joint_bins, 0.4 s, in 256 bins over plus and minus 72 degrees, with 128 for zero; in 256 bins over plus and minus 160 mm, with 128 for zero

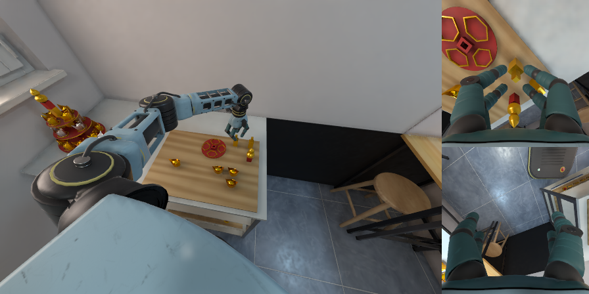R joints 137 103 -112 134 -80 113 126, 299 -369 1061, 0 0 -100, 0 100 0, 112, tips 19 -66 131, 19 66 131, -19 66 131, -19 -66 131. L joints 69 40 -77 68 -105 83 7, 567 276 851, 0 0 -100, 94 -34 0, 25, tips 19 21 131, 19 -21 131, -19 -22 131, -19 21 131. Torso joints 702. Base. Head 36 52. Camera 114 43 1395, 50 36 -79, 59 -81 0

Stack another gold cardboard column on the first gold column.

128 128 128 128 128 128 128 255 128 128 128 128 128 128 128 128 128 128 128 128 124 125 127 122 127 123 126 32 128 125 128 128 132 128 128 132 128 128 124 128 128 128 128 128 128 128
